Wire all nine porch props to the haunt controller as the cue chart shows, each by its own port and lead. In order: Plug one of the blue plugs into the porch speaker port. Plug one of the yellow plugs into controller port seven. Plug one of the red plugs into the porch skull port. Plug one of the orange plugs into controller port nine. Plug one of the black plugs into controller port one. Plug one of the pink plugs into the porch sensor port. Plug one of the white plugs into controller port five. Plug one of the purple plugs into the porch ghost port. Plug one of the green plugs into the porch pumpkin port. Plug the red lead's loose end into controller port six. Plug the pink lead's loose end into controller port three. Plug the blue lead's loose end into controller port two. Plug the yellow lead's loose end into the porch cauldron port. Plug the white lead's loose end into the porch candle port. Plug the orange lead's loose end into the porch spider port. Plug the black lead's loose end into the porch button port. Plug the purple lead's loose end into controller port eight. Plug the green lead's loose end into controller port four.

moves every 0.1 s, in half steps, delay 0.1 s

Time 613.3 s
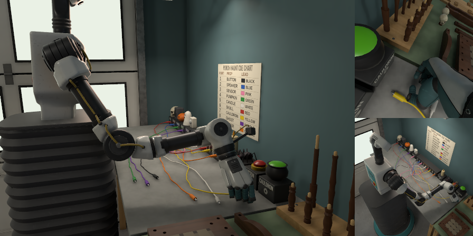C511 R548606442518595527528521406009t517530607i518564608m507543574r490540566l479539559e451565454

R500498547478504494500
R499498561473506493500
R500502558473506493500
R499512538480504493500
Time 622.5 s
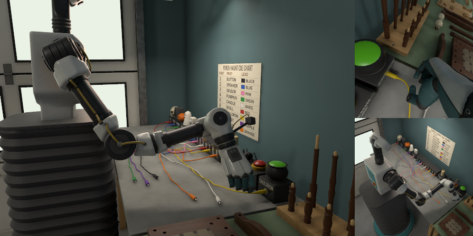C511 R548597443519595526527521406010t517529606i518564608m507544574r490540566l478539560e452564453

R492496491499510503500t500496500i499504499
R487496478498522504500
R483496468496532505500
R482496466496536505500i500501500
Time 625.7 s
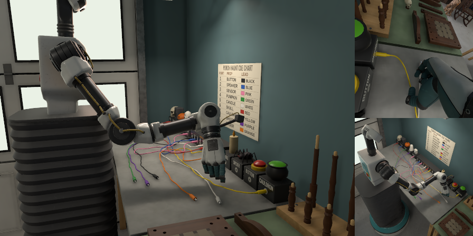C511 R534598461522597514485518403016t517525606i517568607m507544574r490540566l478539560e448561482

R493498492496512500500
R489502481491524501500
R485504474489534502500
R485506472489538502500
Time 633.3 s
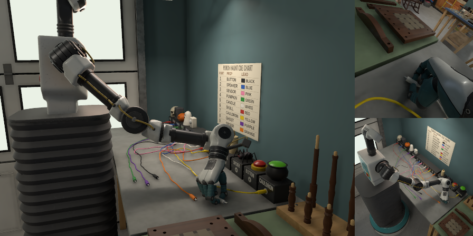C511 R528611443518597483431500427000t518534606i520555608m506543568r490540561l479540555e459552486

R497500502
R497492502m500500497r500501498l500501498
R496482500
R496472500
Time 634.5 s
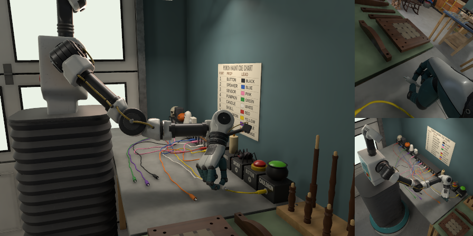C511 R528598443518597483432500427001t518534607i519555609m506545563r490542556l478542551e457553483

hold
R498496504502498499500
R500494516504490500500
R501494529507478500500
R503494545509470499500
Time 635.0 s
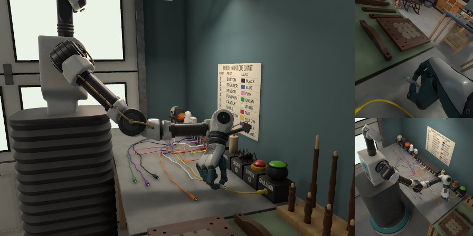C511 R528598444518597485433501426001t518534607i519555609m506545563r490542556l478542551e457553483

R504494549509466499500
R507494551511464498500
R506494550512462500500
R505496544510468501500
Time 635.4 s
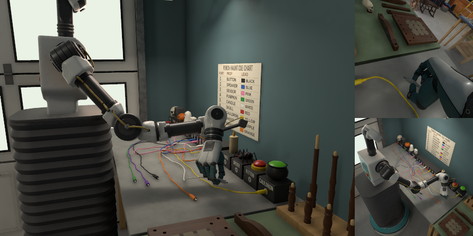C511 R529598453521598495451506413001t518534607i519555609m506545563r490542556l478542551e452558484

R503494533507476500500
R502496520504486500500
hold
hold
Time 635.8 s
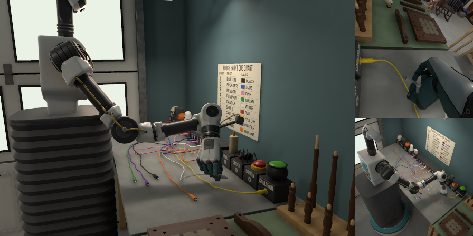C511 R530598460520598503466510407001t518534607i519555609m506545563r490542556l478542551e449560485

hold
B500504500
B500517500
B500533500
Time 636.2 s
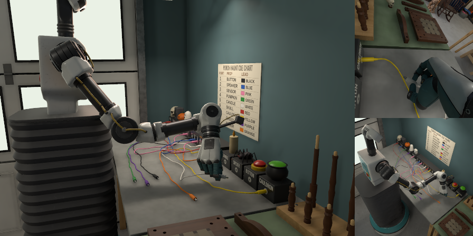C511 R531598460520598504467511406001t518534607i519555609m506545563r490542556l478542551e449560486

B501544500
B501547500
B501540500
B500525500
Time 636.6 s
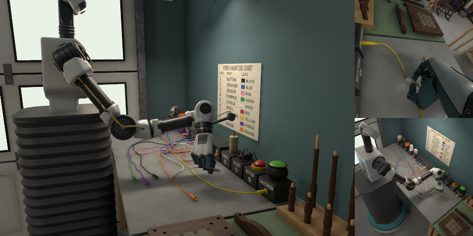C511 R526597477520598504467511406001t518534606i519555609m506545563r490542556l478542551e444561502

hold
hold
hold
hold
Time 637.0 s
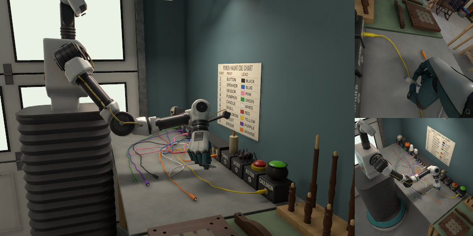C511 R524598482520598504467511406001t518534606i519555609m506545563r490542556l478542551e443560507

hold
hold
hold
hold
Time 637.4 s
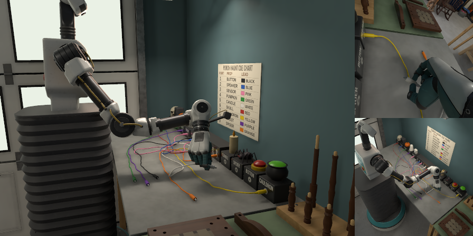C511 R524597482520598504467511406001t518534606i519555609m506545563r490542556l478542551e443560507

hold
hold
hold
R497498518502488499500
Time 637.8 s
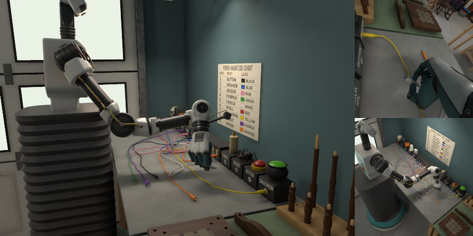C511 R524598482520598504467511406001t518534606i519555609m506545563r490542556l478542551e443560507

R496502535503476498500
R494504548505468497500
R494504552505464497500
R495504554505462497500
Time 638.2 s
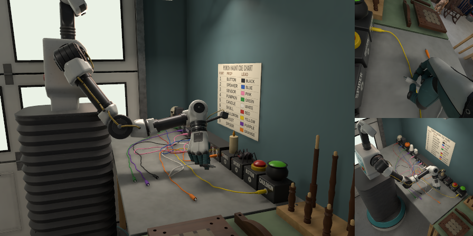C511 R524598488520598509479513403001t518534606i519555609m506545563r490542556l478542551e440563509

R496506556507460496500
R495506554507462496500
R495506554507462496500
R501510556505462497500
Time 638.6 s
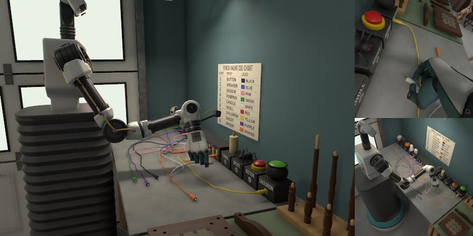C511 R523600497519597517502517401001t518534606i519555609m506545563r490542556l478542551e434567511

R507516551505466497500
R516520539503478498500
R519520524503490498500
R513512511502496499500
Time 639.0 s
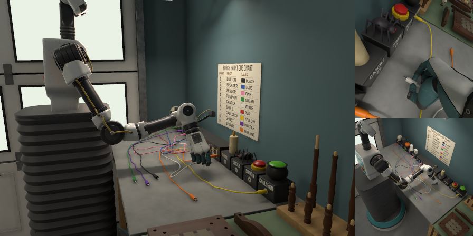C511 R524604508515596525527520406001t518534606i519555609m506545563r490542556l478542551e431569515

hold
hold
hold
hold
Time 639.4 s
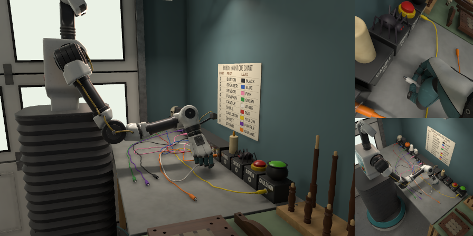C511 R526606509515595526528521406001t518534606i519555609m506545563r490542556l478542551e432568516

R516498504499496498500
R533498508499490498500
R543498514501488497500
R540498513502488499500
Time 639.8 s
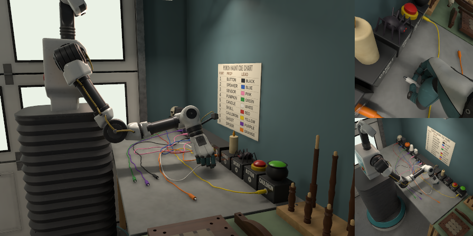C511 R529606510515595526531520407001t518534606i519555609m506545563r490542556l478542551e434567516

R531496509
R520494507500496500500
R512496504
R510496505
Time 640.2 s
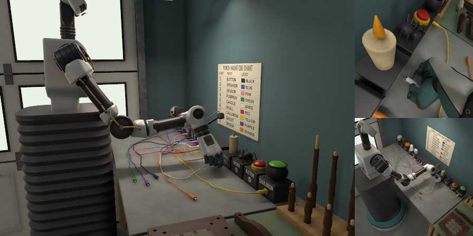C511 R536606512514595528536521409001t518534606i519555609m506545563r490542556l478542551e439564518

R510496505499500498500
R509496504
R508496505
R507496503
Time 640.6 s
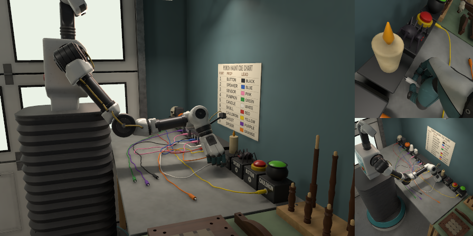C511 R538606513514595527537521409001t518534606i519555609m506545563r490542556l478542551e441563520

Rt502504498i501492495r500501500
Rt502505497i501491494
R502496503t502506497i501490494
Rt502508496i502490493
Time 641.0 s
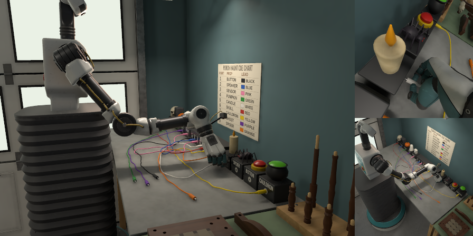C511 R539606513514595527536521409001t517534606i519555608m506545563r490543556l478542551e442562520

Rt503509495i503489493
R499494503i503488492
R497494502i502488493
hold
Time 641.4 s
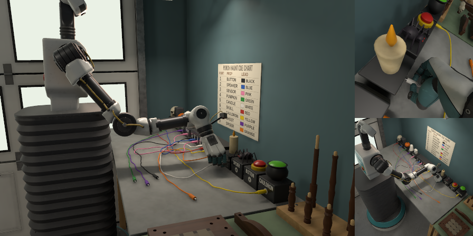C511 R539606513514595527537521409000t517534606i519555608m506545563r490543556l478542551e442562520

hold
hold
R504494502
hold
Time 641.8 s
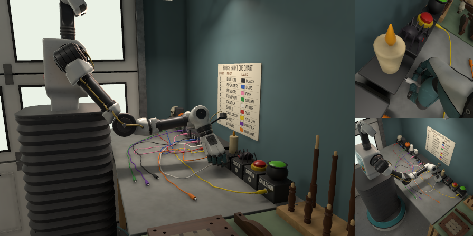C511 R539606513514595527537521409000t518534606i520555608m506545563r490543556l478542551e442562520

R507494503
hold
R505494504
R505494504
